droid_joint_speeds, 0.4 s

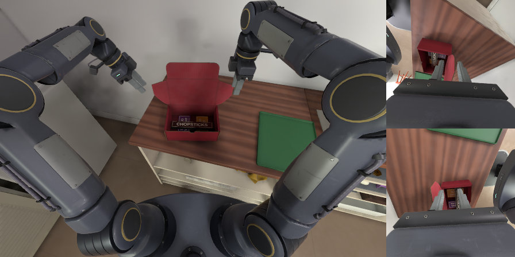R joints -26 26 -13 72 -12 87 -73, 495 -158 1028, 0 3 -100, -100 3 0, 33. L joints 5 28 5 69 5 81 -84, 537 207 999, 4 -45 -89, 99 12 -2, 33. Torso joints 405. Base. Head 0 55. Camera 44 0 1408, 57 0 -82, 0 -100 0

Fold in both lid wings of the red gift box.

[0.15, 0.30, -0.05, -0.50, 0.23, 0.12, -0.21, 0.70, 0.07, 0.17, 0.11, -0.24, 0.12, 0.17, -0.30, 0.70, 0.001, 0.000, 0.000, 0.000, 0.00, 0.00]
